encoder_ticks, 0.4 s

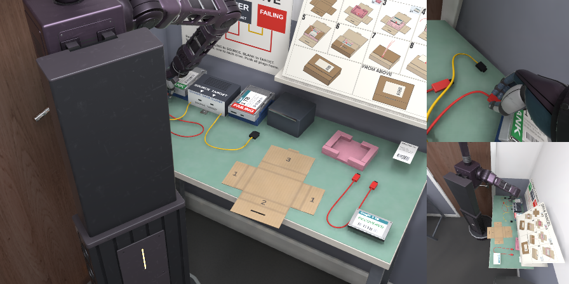R joints 35 67 -91 80 -3 3 71, 376 -348 44, 0 0 -100, 88 47 0, 11, tips 13 27 104, 19 51 105, 5 50 104, -8 35 47, -18 35 43. Torso joints 851. Base. Camera -996 261 1138, 65 -37 -66, -51 -86 -1
2441,2809,1013,2962,2010,2081,2851,11,13,27,104,19,51,105,5,50,104,-8,35,47,-18,35,43,851,0,0,2048

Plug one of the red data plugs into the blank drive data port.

2452,2802,1007,2908,2001,2142,2846,0,15,48,97,18,40,101,5,40,100,-8,35,47,-18,35,44,851,0,0,2048
